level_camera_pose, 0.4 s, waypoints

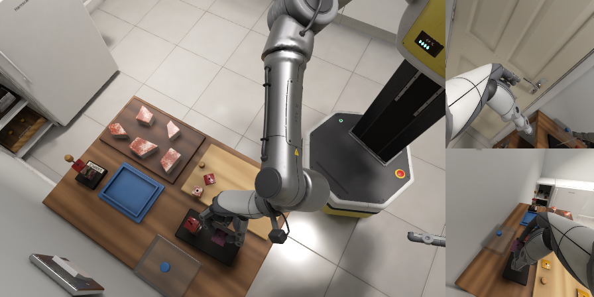R -37 683 96, -25 85 -46, -88 0 48, 13, tips 16 30 122, 18 72 124, 7 47 74, -11 45 65. L 338 594 20, -93 37 -7, -8 -2 100, 104, tips 9 10 133, 25 -112 135, 7 -113 135, -11 -113 131. Camera 834, -4 91 41, 100 5 0
R491671274475585454412500548013t500500500i500500500m500500500r500500500 L585649255407537493492498600104t500500500i500500500m500500500r500500500

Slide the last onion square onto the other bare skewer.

R491673274475585454412500548000t500503500i501496499 L585648255407537493492498600104
